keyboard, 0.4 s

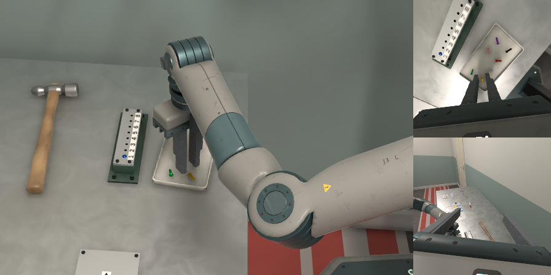R -106 529 1170, -49 43 -76, -82 7 56, 128. L 2 1004 932, 1 100 -1, 80 0 60, 21. Camera 1839, 3 71 71, 100 -4 0

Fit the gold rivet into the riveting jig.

L> f13 x6
